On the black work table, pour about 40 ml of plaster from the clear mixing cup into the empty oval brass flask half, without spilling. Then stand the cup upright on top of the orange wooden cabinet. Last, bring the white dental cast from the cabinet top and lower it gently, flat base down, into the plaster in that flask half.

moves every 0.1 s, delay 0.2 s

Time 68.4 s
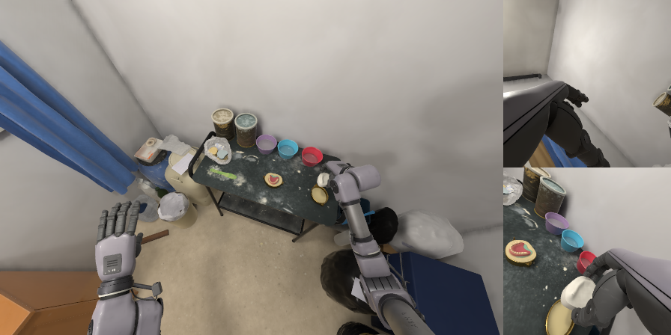C558 R580666337500600500496500600056t515512624i524582626m505584626r488543556l472540551e588647237 L415624280470549582489584447096t515512623i526395624m505394625r484394622l460398603e435647152 E490558

B500537522
B499541525
B499546528
B498551531
B498554532
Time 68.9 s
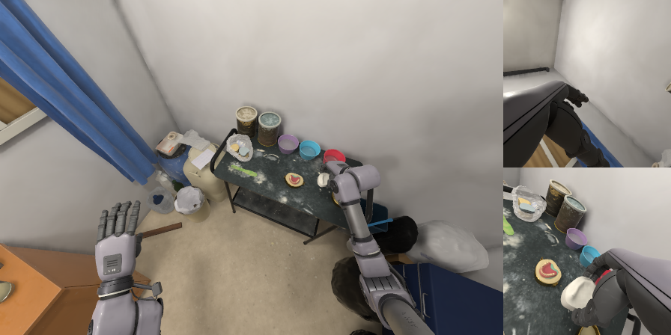C558 R570666337500600500494500600056t514511624i524582625m505584626r488543556l472540551e581647237 L407624276468548581490584446096t515512623i526395624m505394625r484394622l460398603e430647149 E490558

B498558535
B498560536
B498565539
B497568541
B497570542
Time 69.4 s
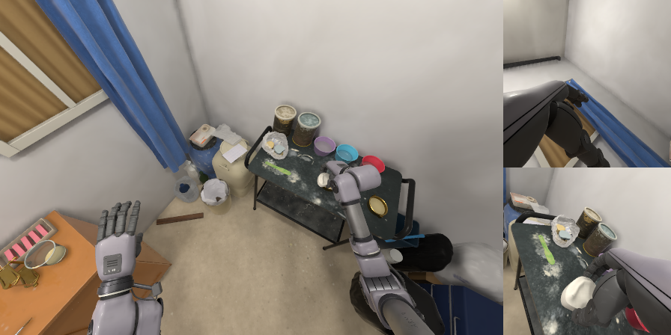C557 R572663337500600500493500600056t514511624i524582625m505584626r488543556l472540551e583644238 L409621275468548581491584446096t515512623i526395624m505394625r484394622l460398603e433644148 E490558

B497572543
B497574545
B496575546
B496577546
B496579547
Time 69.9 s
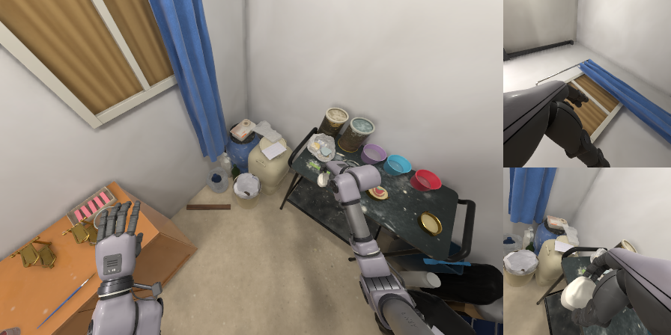C558 R564663340500600500493500600056t514511624i524582625m505584626r488543556l472540551e576644241 L401620278467548581491584446096t515512623i526395624m505394625r484394622l460398603e427643151 E490558

B496579548
B496578547
B497577547
B497578547
R499500500 B497578547
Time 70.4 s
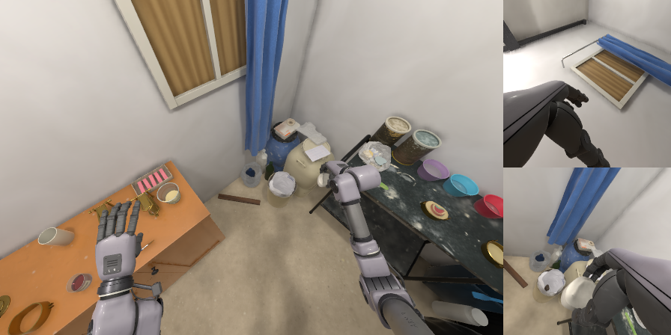C558 R571667340500600500491500600056t514511624i524582625m505584626r488543556l472540551e585648241 L410624275466549581492584446096t515512623i526395624m505394625r484394622l460398603e437647148 E490558

Rt502515499 B496576545
B496574544
B497572544
B497571544
B497569542
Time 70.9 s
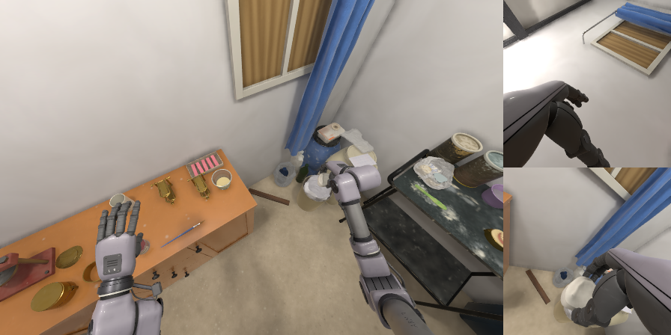C558 R572666339500600500493500600056t515511625i524582625m505584626r488543556l472540551e583648240 L409624277468549581491584446096t515512623i526395624m505394625r484394622l460398603e433647150 E490558

B497565539
B498564538
B498560536
B498555533
B498551531
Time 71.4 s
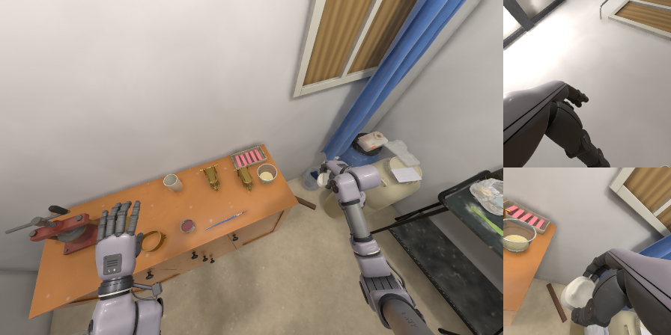C558 R572665340500600500493500600056t515511625i524582625m505584626r488543556l472540551e584647241 L409623278468548581490584446096t515512623i526395624m505394625r484394622l460398603e434646151 E490558

B498548529
B499544527
B499539524
B499535521
B499531518
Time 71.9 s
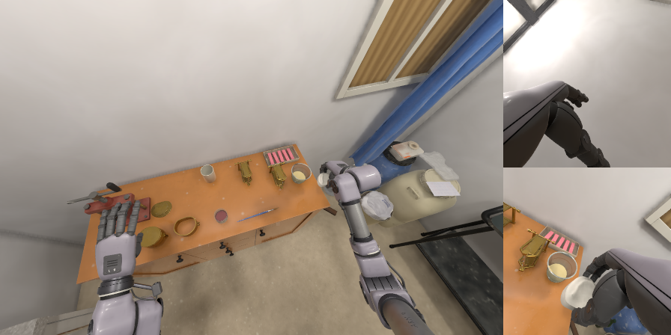C558 R577663338500600500494500600056t515511625i524582625m505584626r488543556l472540551e588644239 L414621278468549582490584446096t515512623i526395624m505394625r484394622l460398603e437644151 E490558

B500525515
B500520512
B500514509
B500510506
hold
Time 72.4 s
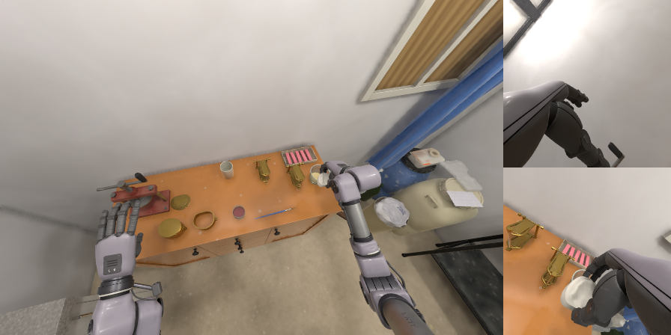C558 R580665339500600500496500600056t515511625i524582625m505584626r488543556l472540551e589646240 L415622282470549582489584446096t515512623i526395624m505394625r484394622l460398603e436645154 E490558

hold
hold
hold
hold
hold
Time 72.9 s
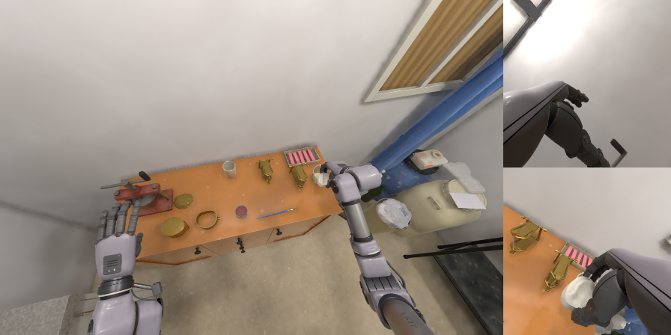C558 R580664337500600500495500600056t515511625i524582625m505584626r488543556l472540551e590645238 L416622277469549582490584446096t515512623i526395624m505394625r484394622l460398603e439644150 E490558

hold
R501500499500503500500
R502501498500507500500
R502503497500512500500
R503504496500516500500
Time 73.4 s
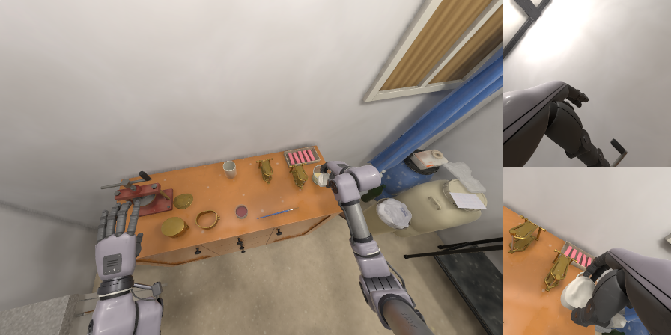C558 R580664337500600500499500600056t515511625i524582625m505584626r488543556l472540551e590646237 L416622277469549582490584446096t515512623i526395624m505394625r484394622l460398603e439645150 E490558

R504504496500518500500
R505504496500519500500
R505504496500520500500
R504504495500520500500
R504504495500520499500
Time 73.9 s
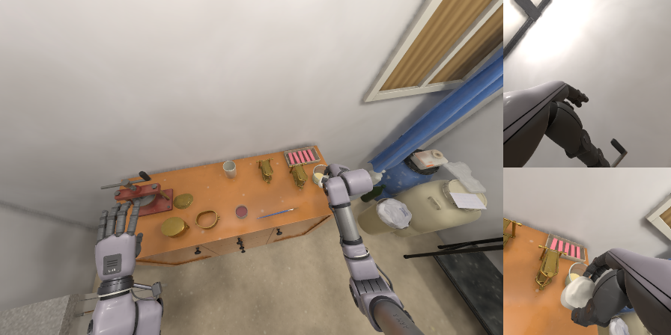C558 R583666334500600500531500595056t515511625i524582625m505584626r488543556l472540551e582649236 L416622277469549582490584446096t515512623i526395624m505394625r484394622l460398603e439645150 E490558

R504504496499520499500
R504504496499520500500
R505504496500519500500
R505504495500519499500t500514498
R504504495500520500500
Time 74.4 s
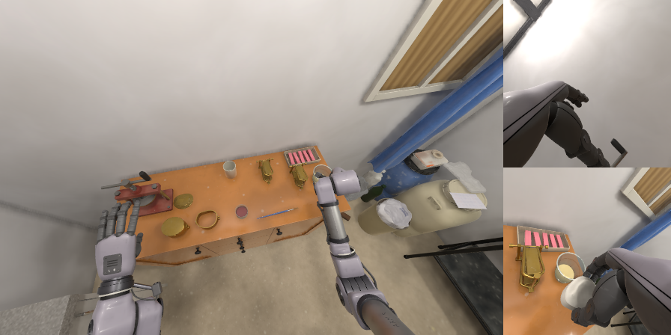C558 R585669332500600500562500578056t515511625i524582625m505584626r488543556l472540551e574650237 L416622277469549582490584446096t515512623i526395624m505394625r484394622l460398603e439645150 E490558

R504504496500520500500
R505504496500520500500
R505505495499520500500
R505507495499520500500
R505512495500519499500
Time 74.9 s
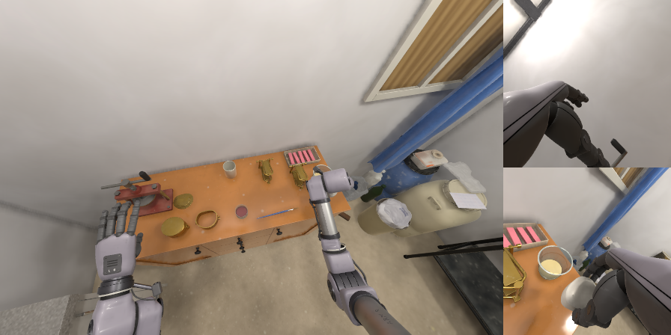C558 R587671330500600500586500551056t514511624i524582625m505584626r488543556l472540551e568650240 L416622277469549582490584446096t515512623i526395624m505394625r484394622l460398603e439645150 E490558

R504516495500520499500
R504519495500520500500
R505523496500520500500
R505534496499518500500
R504543496499515500500
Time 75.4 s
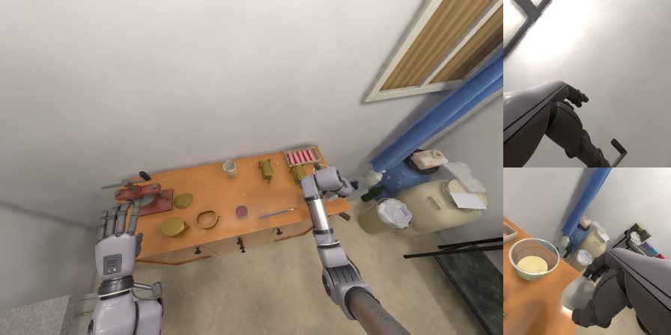C558 R590680327500600500598500518056t514511624i524582625m505584626r488543556l472540551e565649242 L416622277469549582490584446096t515512623i526395624m505394625r484394622l460398603e439644150 E490558

R502548497500510500500t502514499
R501545499
R500537499500501500500
R500524500
R500511500
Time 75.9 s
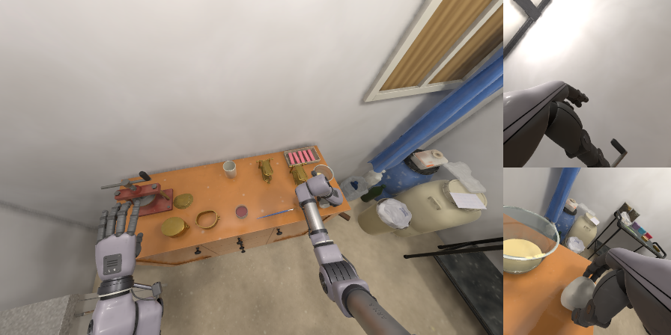C558 R591702326500600499600500502057t515511624i524582625m505584626r488543556l472540551e563649244 L416622277469549582490584446096t515512623i526395624m505394625r484394622l460398603e439645150 E490558

R500504500
hold
hold
hold
hold
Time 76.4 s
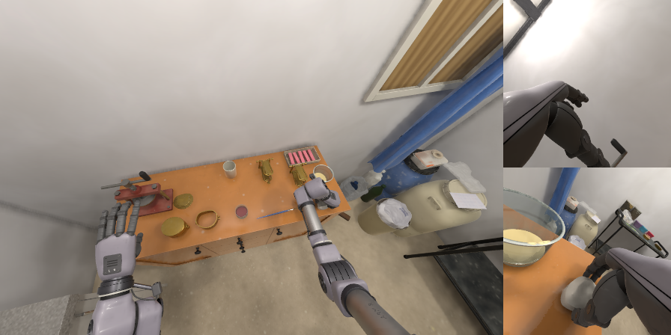C558 R591705326500600500600500502057t515511624i524582625m505584626r488543556l472540551e563649244 L416622277469549582490584446096t515512623i526395624m505394625r484394622l460398603e439644150 E490558

hold
R501499501
hold
hold
hold
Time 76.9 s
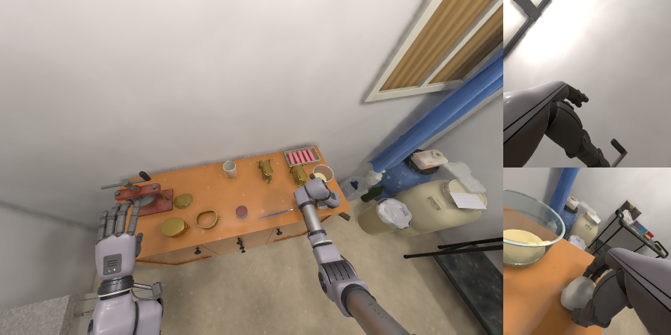C558 R591705326500600500600500502057t515511624i524582625m505584626r488543556l472540551e563649244 L416622277469549582490584446096t515512623i526395624m505394625r484394622l460398603e439644150 E490558

hold
R500502500
R500504500
R500506499
R500506500500501500500
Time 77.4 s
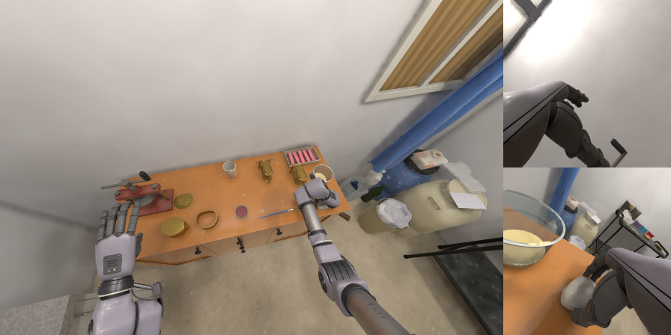C558 R591706326500600500600500502057t515511624i524582625m505584626r488543556l472540551e563649244 L416622277469549582490584446096t515512623i526395624m505394625r484394622l460398603e439645150 E490558

R500506500
R500500500500500500500
hold
hold
R500500500
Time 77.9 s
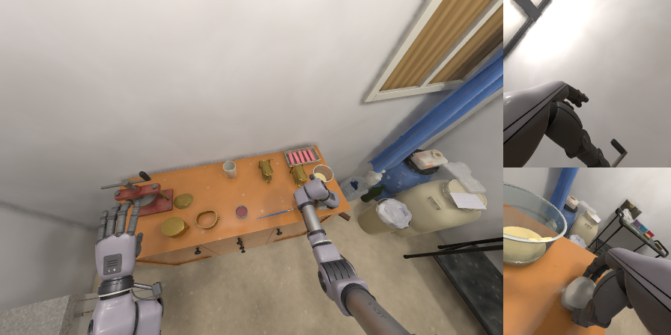C558 R591707326500600499600500502057t515511624i524582625m505583626r488543556l472540551e562649244 L416622277469549582490584446096t515512623i526395624m505394625r484394622l460398603e439645150 E490558

hold
hold
Ri500494500m500494499
Rt501507500i500497500m500497500
Rt500499500i500499500m500500501
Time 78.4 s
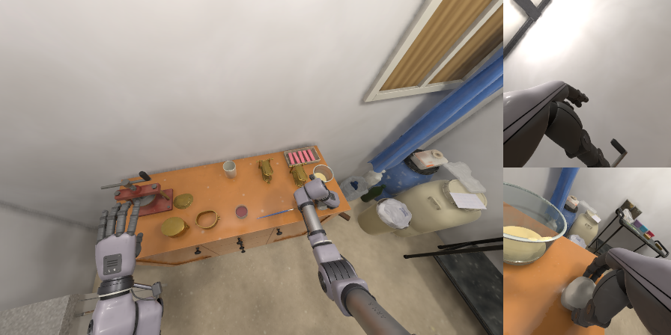C558 R591707326500600499600500502057t515511624i524582625m505583626r488543556l472540551e563649244 L416622277469549582490584446096t515512623i526395624m505394625r484394622l460398603e439645150 E490558

Ri500501500m500501500
Rt500499500
Ri500501500m500501499
Rt500499500i500502500m500502500
Rt500495500i500505500m500505500r500500501l500500501
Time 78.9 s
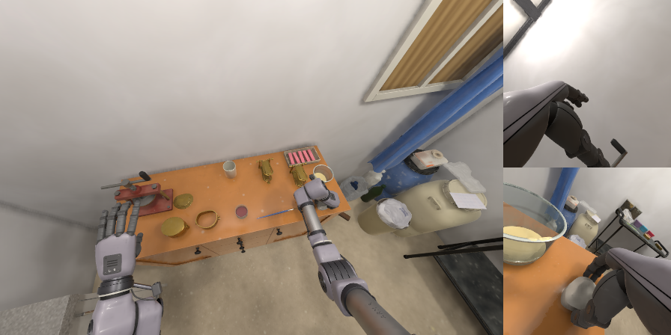C558 R591707326500600499600500502060t515509624i524583626m505585626r488543556l472540551e563649244 L416622277469549582490584446096t515512623i526395624m505394625r484394622l460398603e439645150 E490558

Rt500492500i501508500m500508500r500498505l500499504
Rt500490500i501510500m500510500r500499505l501497505
Rm500506500r500499505l501498506
Rr500499505l500498505
Rm500501499r500499504
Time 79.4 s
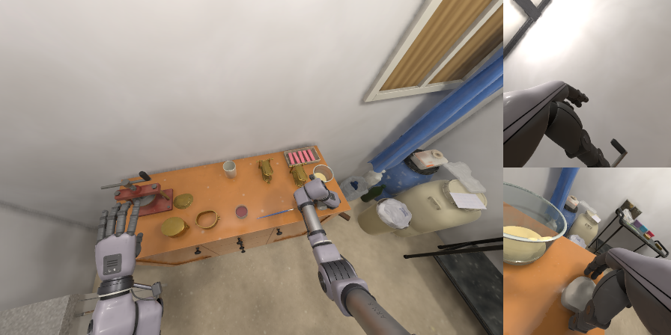C558 R591707326500600499600500502081t515499625i525594626m505595626r488542561l473538556e563649244 L416622277469549582490584446096t515512623i526395624m505394625r484394622l460398603e439644150 E490558

Ri500501500r500499503l500500502
hold
Rr500500501
Rr500500501
R500494500
